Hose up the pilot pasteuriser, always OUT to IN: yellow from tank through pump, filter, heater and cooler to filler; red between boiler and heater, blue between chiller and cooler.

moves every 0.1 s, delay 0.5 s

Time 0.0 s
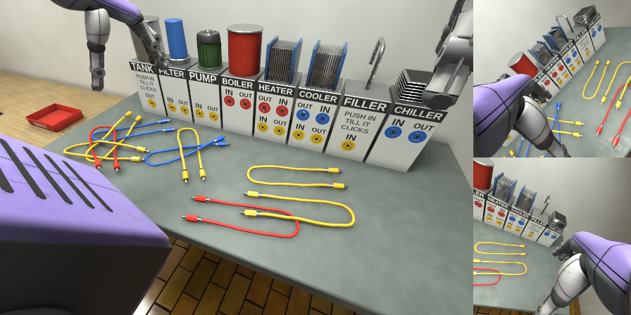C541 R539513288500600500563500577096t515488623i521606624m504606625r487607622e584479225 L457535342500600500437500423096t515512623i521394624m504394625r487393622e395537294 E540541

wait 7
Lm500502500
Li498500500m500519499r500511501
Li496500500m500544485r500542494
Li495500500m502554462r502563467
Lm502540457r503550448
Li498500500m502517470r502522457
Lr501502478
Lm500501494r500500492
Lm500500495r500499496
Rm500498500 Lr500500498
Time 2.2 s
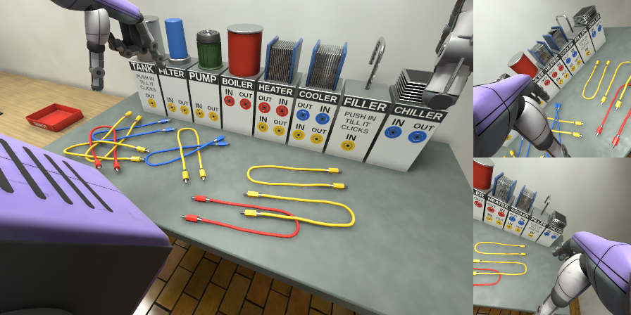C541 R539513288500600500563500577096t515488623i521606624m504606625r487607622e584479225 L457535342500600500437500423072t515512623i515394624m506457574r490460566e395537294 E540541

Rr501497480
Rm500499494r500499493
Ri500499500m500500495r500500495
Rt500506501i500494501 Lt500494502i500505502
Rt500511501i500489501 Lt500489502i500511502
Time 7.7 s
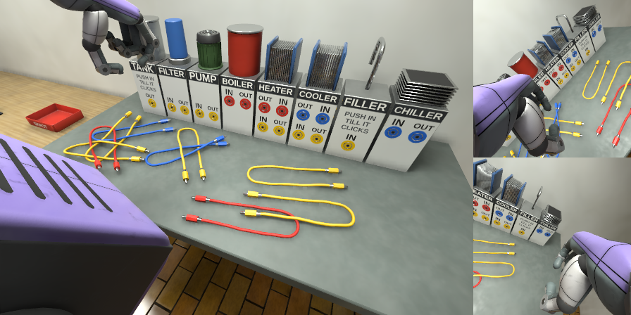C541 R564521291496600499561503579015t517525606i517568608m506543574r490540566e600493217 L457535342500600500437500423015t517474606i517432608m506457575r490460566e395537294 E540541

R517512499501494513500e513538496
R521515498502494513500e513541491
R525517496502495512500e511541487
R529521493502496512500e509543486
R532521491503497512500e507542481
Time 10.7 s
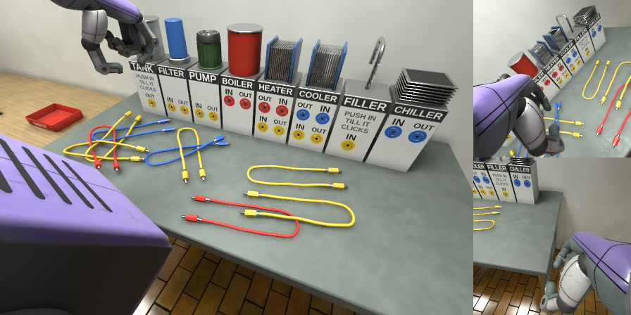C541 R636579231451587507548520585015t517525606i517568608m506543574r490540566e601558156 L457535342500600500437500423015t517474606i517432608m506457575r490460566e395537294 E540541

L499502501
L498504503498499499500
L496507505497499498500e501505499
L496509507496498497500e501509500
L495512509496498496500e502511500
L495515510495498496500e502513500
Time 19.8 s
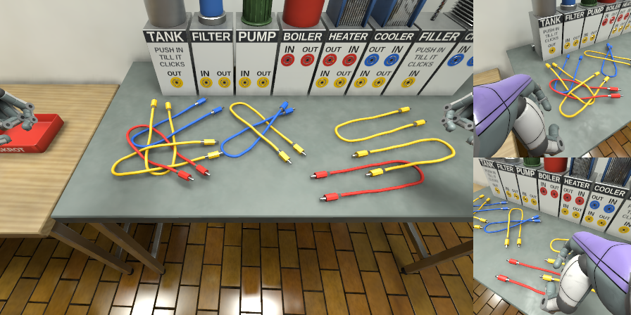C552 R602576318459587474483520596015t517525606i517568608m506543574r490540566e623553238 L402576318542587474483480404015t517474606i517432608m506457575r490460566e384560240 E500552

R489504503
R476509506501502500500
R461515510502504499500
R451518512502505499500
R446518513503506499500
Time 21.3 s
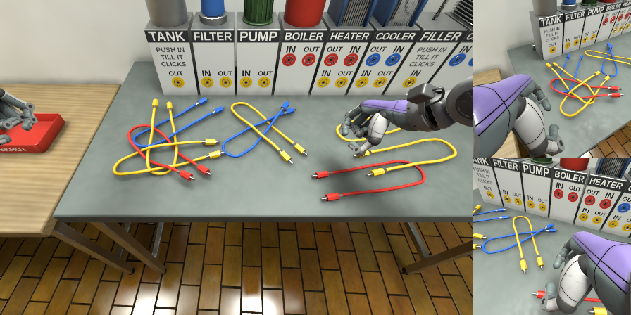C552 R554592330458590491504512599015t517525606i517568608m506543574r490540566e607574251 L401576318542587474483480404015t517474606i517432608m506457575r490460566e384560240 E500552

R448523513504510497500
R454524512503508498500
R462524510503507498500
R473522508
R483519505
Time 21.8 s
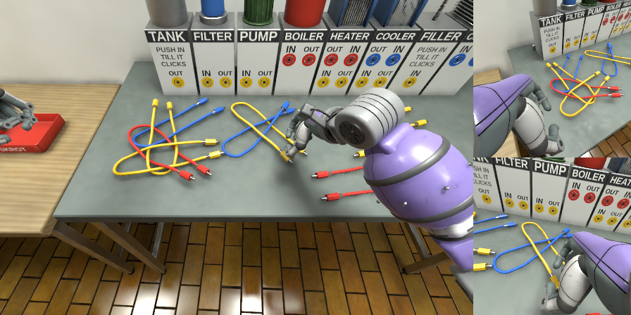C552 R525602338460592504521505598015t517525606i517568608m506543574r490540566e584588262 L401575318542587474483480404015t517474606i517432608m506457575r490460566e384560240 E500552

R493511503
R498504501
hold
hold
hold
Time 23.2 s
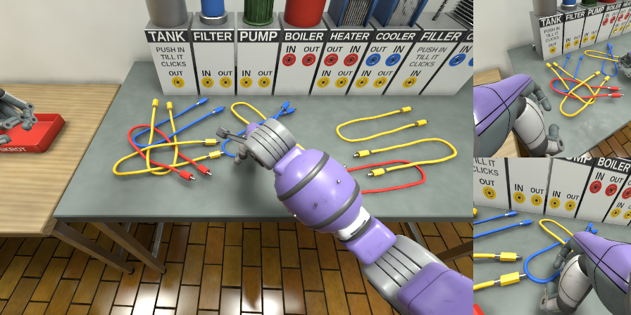C552 R503616344464593512532500595015t517525606i517568608m506543574r490540566e565594264 L401576318542587474483480404015t517474606i517432608m506457575r490460566e384560240 E500552

R480519508500496500500
R492513503
R498509501
R499507500
hold
R499501500
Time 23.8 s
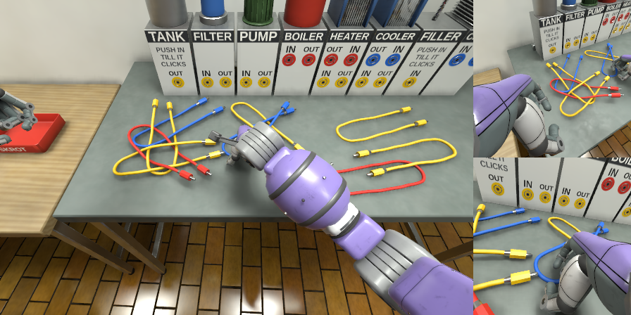C552 R497623346464593510528500596015t517525606i517568608m506543574r490540566e562593266 L402576318542587474483480404015t517474606i517432608m506457575r490460566e384560240 E500552

hold
hold
Rr500501500
hold
hold
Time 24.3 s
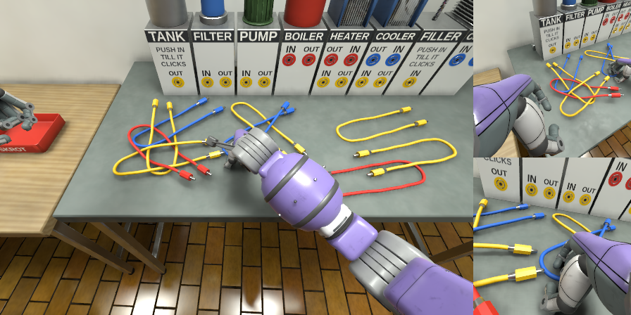C552 R496625347464593510528500596015t517525606i517568608m506543574r490540566e561594266 L401575318542587474483480404015t517474606i517432608m506457575r490460566e384560240 E500552

R499501500
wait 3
Rt501505500i501495500r500499500
hold
Ri500495500
Rt500502500i500495500
Ri500495500
Rt500502500i501495500
Rt500503500i501495500
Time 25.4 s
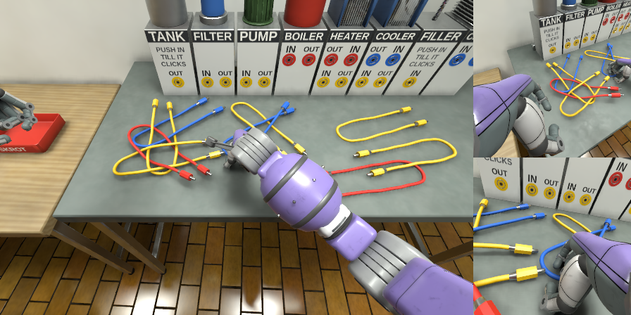C552 R496625347464593510528500596012t517528606i518566608m506543574r490540566e560594266 L401576318542587474483480404015t517474606i517432608m506457575r490460566e384560240 E500552

Rt500504500i501495500
Rt500504500i500495500
Rt500503500i500495500
Rt500503500i501495499
Rt500504500i500499499
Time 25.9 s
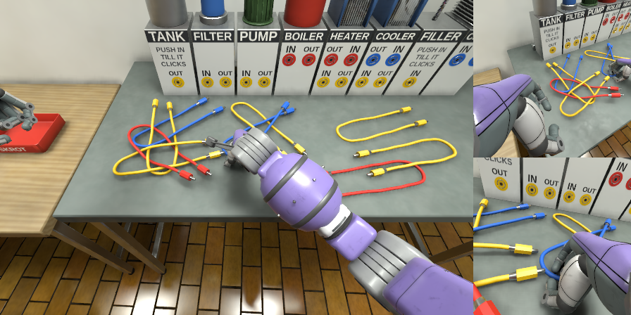C552 R496625347464593510527500596004t518532606i518558608m506543574r490540566e560594266 L401575318542587474483480404015t517474606i517432608m506457575r490460566e384560240 E500552

hold
Rt501504497i501493496
Rt502515490i503483489m500500497r500501498
Rt504523483i506476481r500500497
Rt504526480i506475478m500500497r500500497
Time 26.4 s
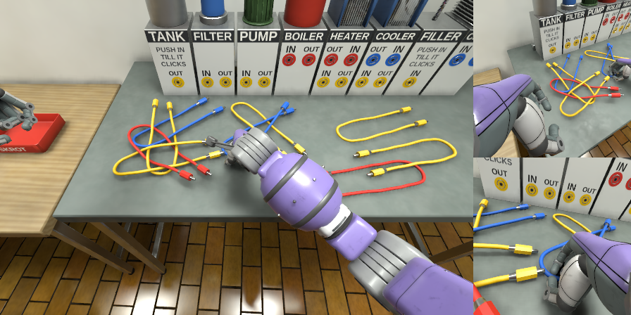C552 R496625347464593510527500596000t517536607i519555609m506543574r490540566e560594266 L401575318542587474483480404015t517474606i517432608m506457575r490460566e384560240 E500552

Ri506475479m500500497r500500497
Rm500500497
Rt504526480m500500497r500500497
Rt505527480i507474478m500500497
R500496500m500500497r500501497
R500487500t505527479m500500497
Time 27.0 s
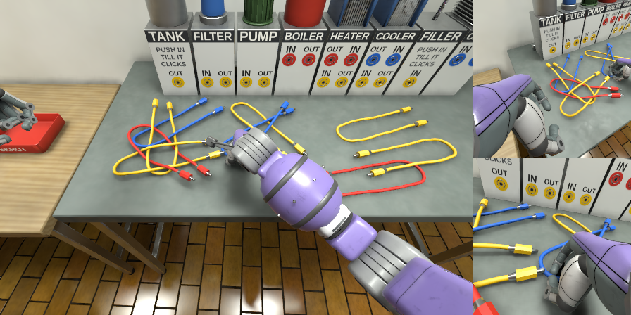C552 R496626347464593510527500596000t517537606i519553608m506543571r490540563e560594266 L401575318542587474483480404015t517474606i517432608m506457575r490460566e384560240 E500552

R500475501t504524483i506476481m500500497r500501497
R500465500t504520486i505479484
R500456500t504521485m500501498r500501498
R500451500t504524483i506477481e501486519
R501449500t505526480i507475478m500501499r500501499e507478527
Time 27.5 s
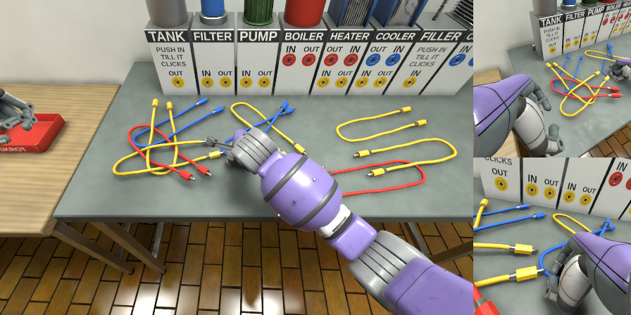C552 R496624346464593510528500596000t517537607i519554609m506544566r490541559e561593266 L401576318542587474483480404015t517474606i517432608m506457575r490460566e384560240 E500552

R503448500500499500500t505528478i507474476e507475527
R504447500e502477523
R506447500500498500500
R506447500
R507448500499498500500e502471524
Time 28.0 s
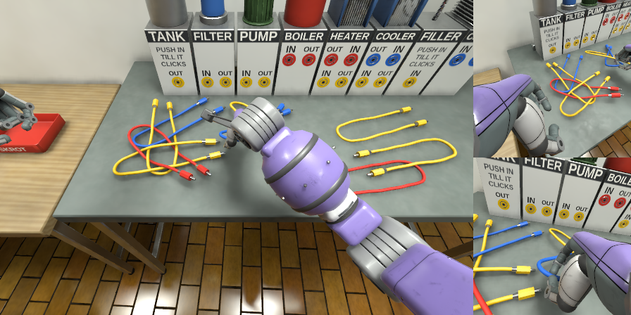C552 R496603347464593511528500596000t517537607i519553609m506545563r490543556e561587275 L401575318542587474483480404015t517474606i517432608m506457575r490460566e384560240 E500552

R507447499499498500500e507464525
R509448499500498499500e504465522
R509448500500498500500e500467519
R508449500500497500500e507460518
R508448499500497500500e515450517
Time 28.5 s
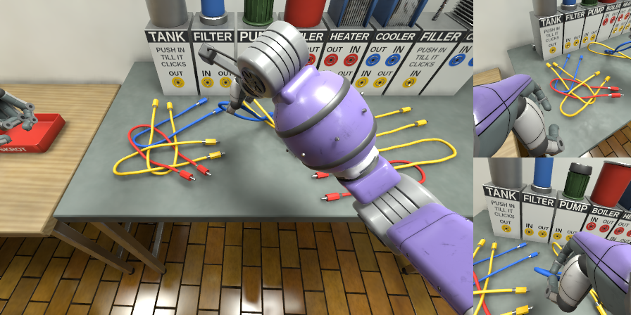C552 R498575346463593510525500597000t517537607i519553609m506545562r490543556e562574287 L401576318542587474483480404015t517474606i517432608m506457575r490460566e384560240 E500552

R509449499e519445513
R508454500499498500500e518448508
R507460500500498500500e516455503
R505474500e511470500
R502488500e506486500
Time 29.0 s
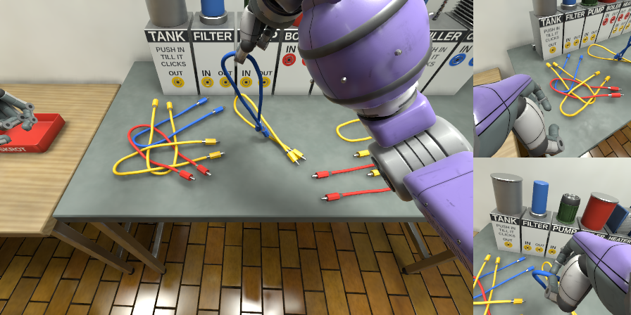C552 R503546346464593508521499598000t517537607i519553609m506545562r490543556e566552298 L401575318542587474483480404015t517474606i517432608m506457575r490460566e384560240 E500552

hold
hold
hold
hold
hold
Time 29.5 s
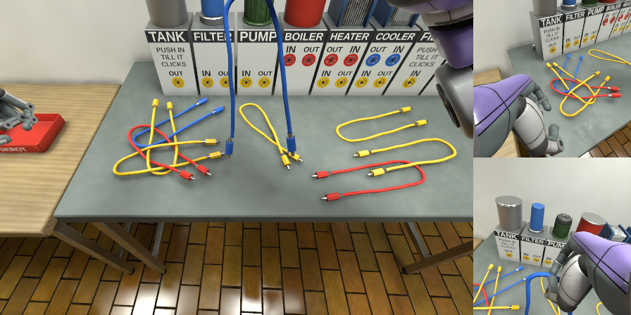C552 R506526346463593507519500598000t517537607i519553609m506545562r490543556e573533300 L401576318542587474483480404015t517474606i517432608m506457575r490460566e384560241 E500552

hold
hold
hold
hold
B500499500
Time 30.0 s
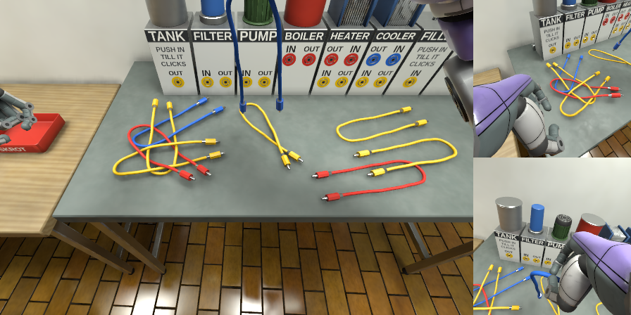C552 R506526346463593507518500598000t517537607i519553609m506545562r490543556e573532300 L401575318542587474483480404015t517474606i517432608m506457575r490460566e384560240 E500552

B500497500
B500495500
B501492500
B501488500
B501485500
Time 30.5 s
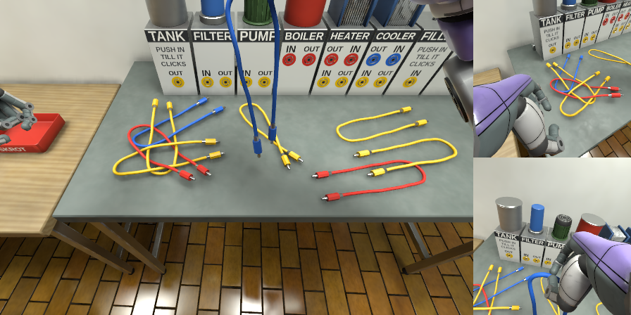C552 R506526346463593507518500598000t517537607i519553609m506545562r490543556e573532300 L401575318542587474483480404015t517474606i517432608m506457575r490460566e384560240 E500552

B501483500
B501480500
B501477500
B502475500
B502472500
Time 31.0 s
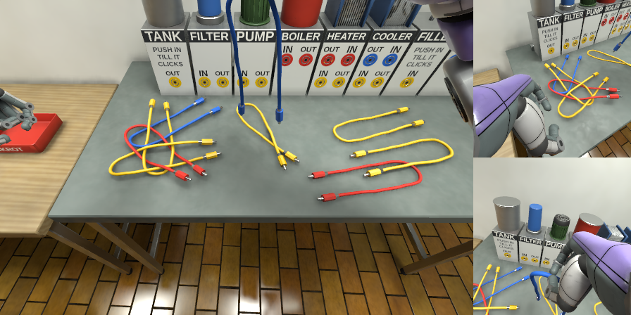C552 R506526346463593507518500598000t517537607i519553609m506545562r490543556e574532300 L402575318542587474483480404015t517474606i517432608m506457575r490460566e385560240 E500552

B502470499
B502469499
B502467500
B502465500
B502464500
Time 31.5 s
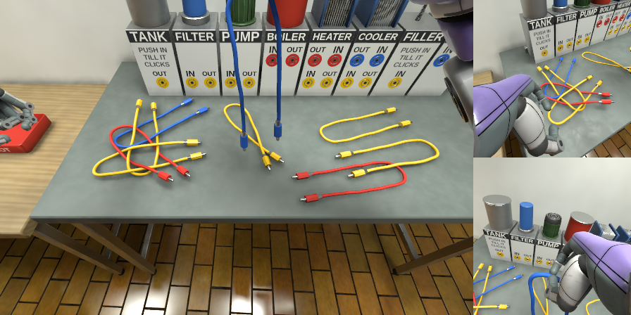C552 R506526346463593507518500598000t517537607i519553609m506545562r490543556e575532300 L401575318542587474483480404015t517474606i517432608m506457575r490460566e386560241 E500552

B503462500
B503461500
B502461500
B502460500
B503460500
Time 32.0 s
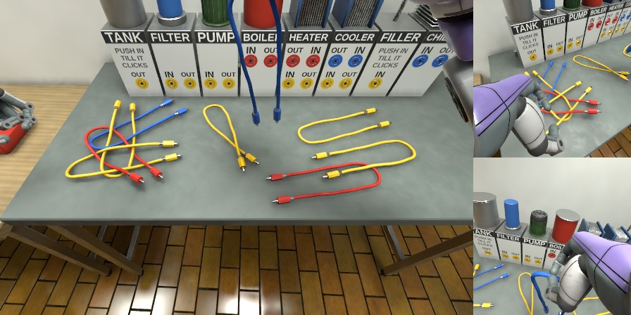C552 R506526346463593507518500598000t517537607i519553609m506545562r490543556e575532300 L401575318542587474483480404015t517474606i517432608m506457575r490460566e386560240 E500552

B503460499
B502460499
B502460500
B502462500
B503463500
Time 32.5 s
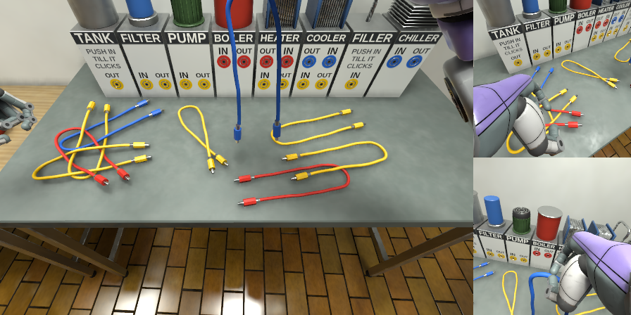C552 R506526346463593507518500598000t517537607i519553609m506545562r490543556e575532300 L402575318542587474483480404015t517474606i517432608m506457575r490460566e386560241 E500552

B503465500
B502465500
B502466499
R501499499 B502468499
B502471500
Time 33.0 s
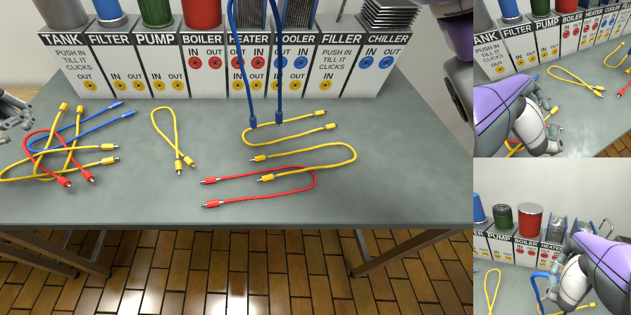C552 R506526346463593507518500598000t517537607i519553609m506545562r490543556e574532300 L401575318542587474483480404015t517474606i517432608m506457575r490460566e385560241 E500552

B502473500
B502475500
B501477500
B501479500
B501483500
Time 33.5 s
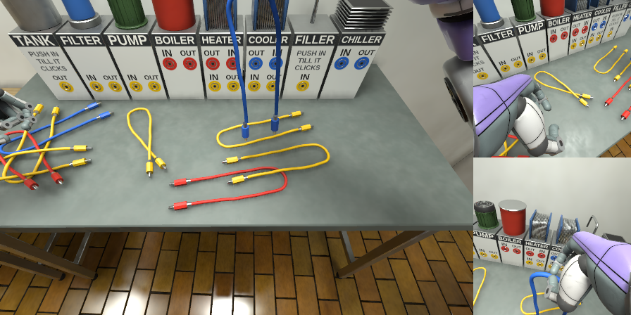C552 R506526346463593507518500598000t517537607i519553609m506545562r490543556e574532300 L401575317542587474483480404015t517474606i517432608m506457575r490460566e385560240 E500552

B501486500
B501488500
B500491500
B500495500
B500498500
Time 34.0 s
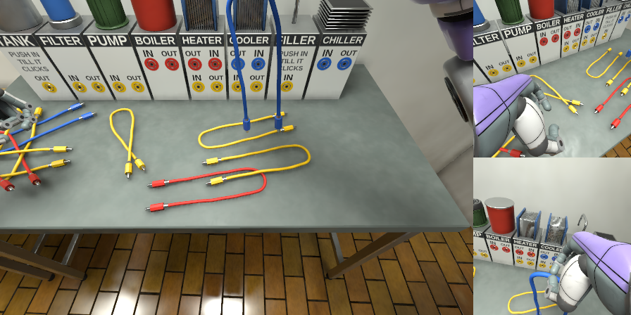C552 R506526346463593507518500598000t517537607i519553609m506545562r490543556e573532300 L401575318542587474483480404015t517474606i517432608m506457575r490460566e384560240 E500552

hold
hold
hold
hold
hold
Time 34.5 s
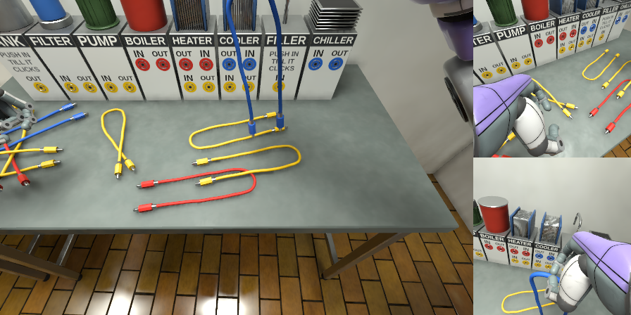C552 R506526346463593507518500598000t517537607i519553609m506545562r490543556e572532300 L401575317542587474483480404015t517474606i517432608m506457575r490460566e383560240 E500552

hold
hold
R507500501500499500500e509497497
R515500503500498500500e520493493
R523500505500497500500e529489489
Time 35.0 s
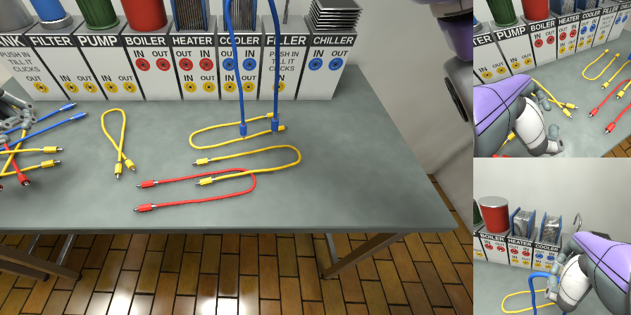C552 R506526346463593507518500598000t517537607i519553609m506545562r490543556e573532300 L401575318542587474483480404015t517474606i517432608m506457575r490460566e384560240 E500552

R528501506500497500500e529493488
R535500508500496500500e528500487
R540500509500495500500e527505485
R547501510500494500500e528506483
R553501511500494500500e528505481
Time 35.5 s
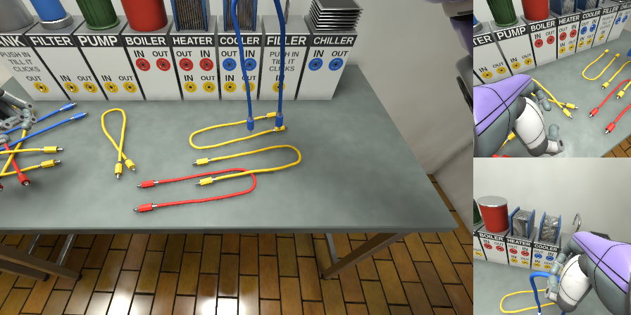C552 R510526347463593506517500599000t517537607i519553609m506545562r490543556e580530297 L401575318542587475483480404015t517474606i517432608m506457575r490460566e384560240 E500552

R553501512500494500500
R554500512500494500500
R552503512499494500500
R554502512500494500500
R553505512500493500500
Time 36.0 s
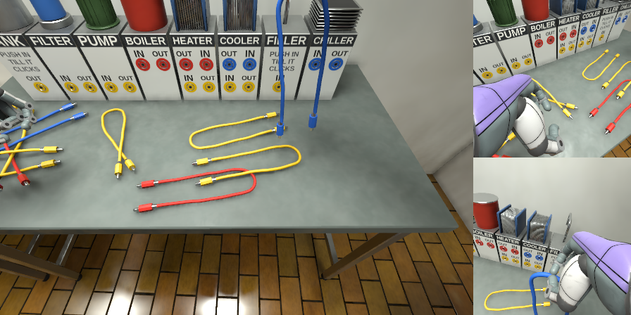C552 R532527351463593503508500600000t517537607i519553609m506545562r490543556e595531289 L401575317542587474483480404015t517474606i517432608m506457575r490460566e384560240 E500552

R552508511500493500500
R551512511501494499500
R548518510501495499500
R535531507500496499500
R521542501
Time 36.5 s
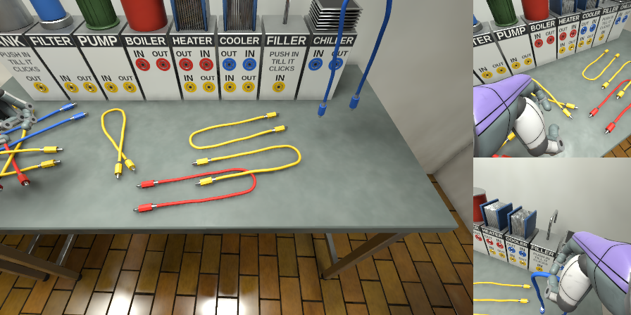C552 R561528358462593498496500600000t517537607i519553609m506545562r490543556e604532282 L401575318542587474483480404015t517474606i517432608m506457575r490460566e384560240 E500552

R509548490500499500500
R503546478
R501542468
R500538461
R500537459
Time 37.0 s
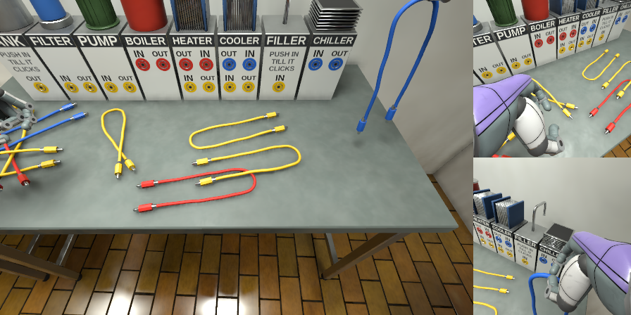C552 R584539363463593495486500599000t517537607i519553609m506545562r490543556e607536278 L401575318542587474483480404015t517474606i517432608m506457575r490460566e384560240 E500552

R500538460
R500539462
R499541463
R499543465
R500544467
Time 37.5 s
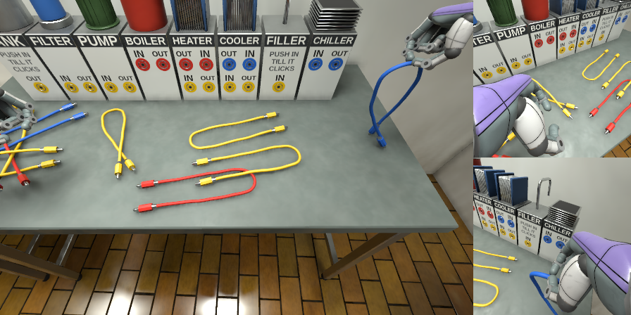C552 R586562348463593495486499599000t517537607i519553609m506545562r490543556e619547256 L401575318542587475483480404015t517474606i517432608m506457575r490460566e384560240 E500552

R500544470
R500546472
R501549475
R501548480
R500545486
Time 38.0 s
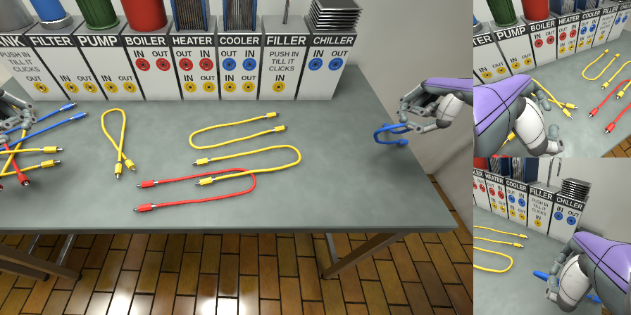C552 R586584328463593495485500599000t517537607i519553609m506545562r490543556e627533234 L401575318542587475483480404015t517474606i517432608m506457575r490460566e384560240 E500552

R500539492
R500532497
R500524499
R500513500
hold
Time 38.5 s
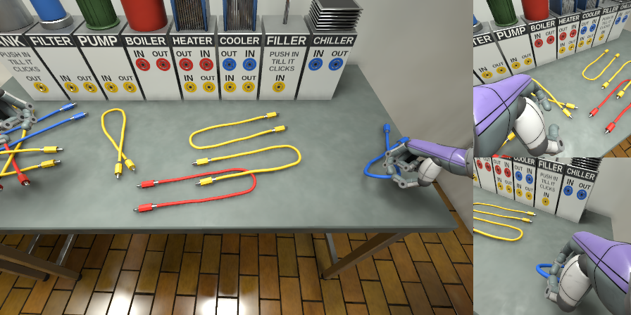C552 R586610315462593495486500599000t517537607i519553609m506545562r490543556e628531232 L401575318542587474483480404015t517474606i517432608m506457575r490460566e384560240 E500552

R500500500
hold
R500498501
R499489502500501499500
R498477504500502500500
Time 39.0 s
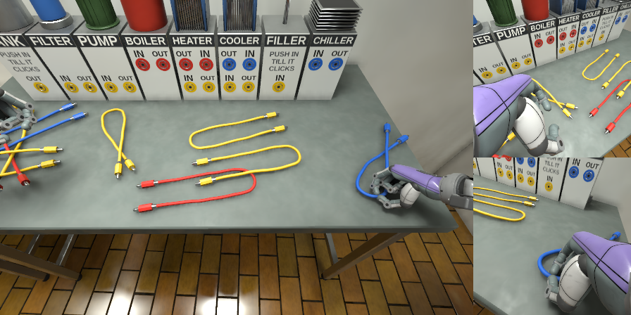C552 R586622313462592495486500599000t517537607i519553609m506545562r490543556e627540231 L401575318542587474483480404015t517474606i517432608m506457575r490460566e384560240 E500552

R496464508500503500500
R494454513500503500500
R493452517
R494451520500501500500
R494452522
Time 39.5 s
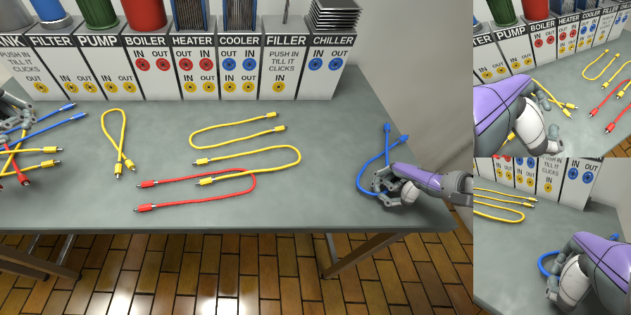C552 R585618314463593495487500599000t517537607i519553609m506545562r490543556e627536232 L401575318542587474483480404015t517474606i517432608m506457575r490460566e384560240 E500552

R494453524e498520509
R495455526
R496455529
R497459531
R498460534
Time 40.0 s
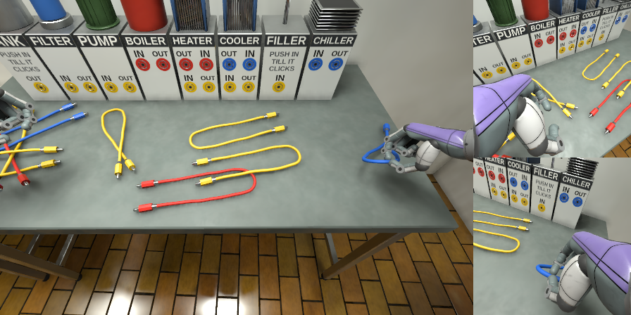C552 R582592323463593496490500600000t517537607i519553609m506545562r490543556e628530233 L401575318542587474483480404015t517474606i517432608m506457575r490460566e384560240 E500552

R498462536
R499464538500500500500
R500466539
R500467541
R501473538
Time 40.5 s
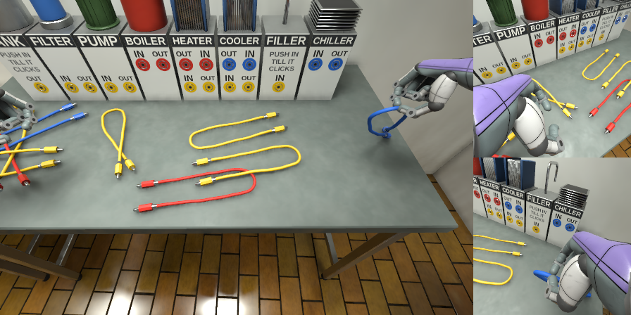C552 R580569339463593496490500600000t517537607i519553609m506545562r490543556e622547249 L401575318542587474483480404015t517474606i517432608m506457575r490460566e384560240 E500552

R502478536
R503484531
R503488525
R503491519
R502494514
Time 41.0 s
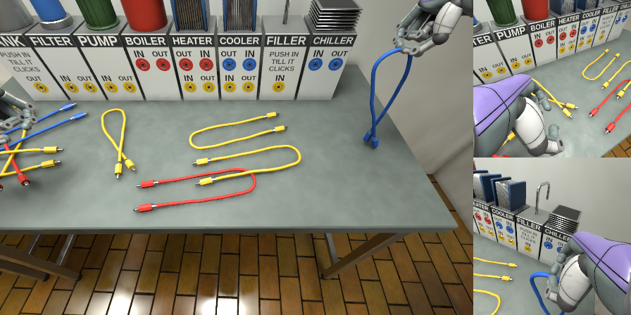C552 R580552360462593495490501599000t517537607i519553609m506545562r490543556e609544274 L401575318542587474483480404015t517474606i517432608m506457575r490460566e384560240 E500552

R501497507
hold
hold
hold
hold
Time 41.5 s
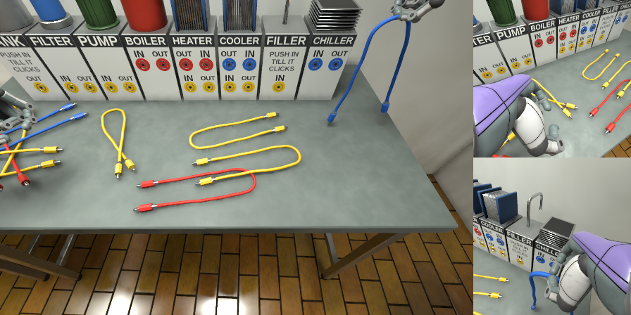C552 R581545373462593496490501599000t517537607i519553609m506545562r490543556e599535285 L401575318542587474483480404015t517474606i517432608m506457575r490460566e384560240 E500552

hold
hold
hold
R500501499
R500507495
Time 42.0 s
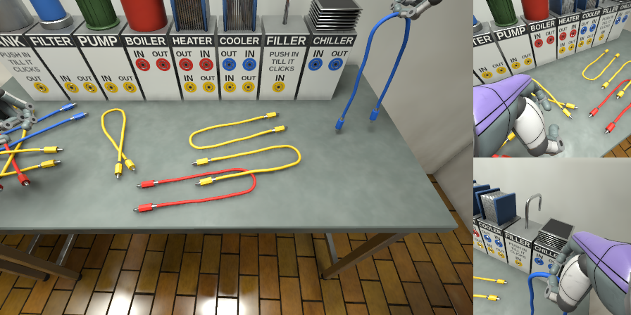C552 R581545373463593496490500600000t517537607i519553609m506545562r490543556e599535286 L401575318542587474483480404015t517474606i517432608m506457575r490460566e384560240 E500552

R500514490
R501522482
R501527474e523522472
R500529467e527522463
R499530461
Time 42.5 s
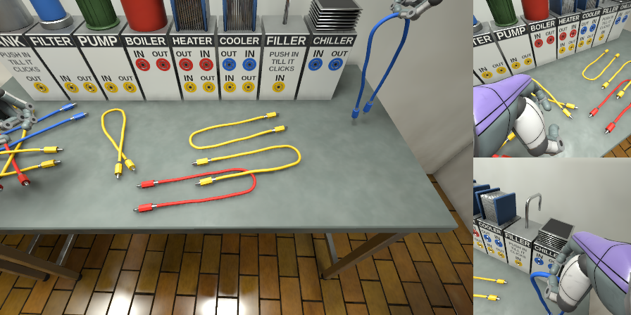C552 R581546372463593496490500600000t517537607i519553609m506545562r490543556e600536285 L401575318542587474483480404015t517474606i517432608m506457575r490460566e384560240 E500552

R500531459
R500531459
R500534460
R501535462
R501535463
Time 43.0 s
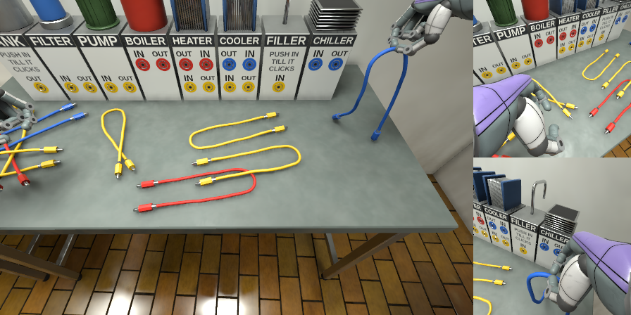C552 R581560358463593497491500600000t517537607i519553609m506545562r490543556e612548268 L401575317542587474483480404015t517474606i517432608m506457575r490460566e384560240 E500552

R500535465
R500537466
R500538466
R500539467
R500542469
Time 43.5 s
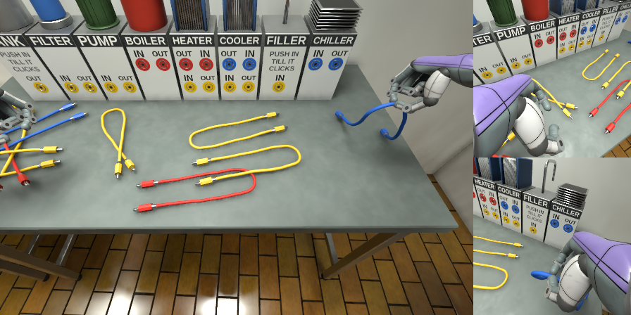C552 R582578336463593497491500600000t517537607i519553609m506545562r490543556e624546243 L401575317542587474483480404015t517474606i517432608m506457575r490460566e384560240 E500552

R500543474
R501543477
R501540483
R500537489
R500530495
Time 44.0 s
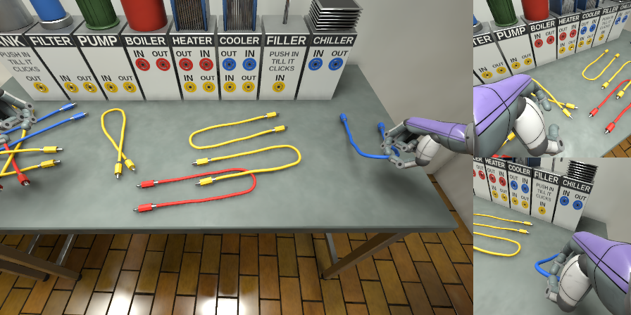C552 R581599319463593496490500600000t517537607i519553609m506545562r490543556e628526232 L401575318542587474483480404015t517474606i517432608m506457575r490460566e384560240 E500552

R500522497
R500512499
hold
hold
hold
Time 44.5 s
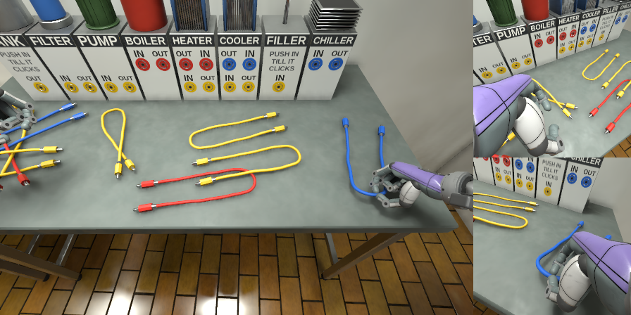C552 R581619310462593496490500600000t517537607i519553609m506545562r490543556e627535231 L401575317542587474483480404015t517474606i517432608m506457575r490460566e384560240 E500552

hold
hold
R501499501
hold
R500499500
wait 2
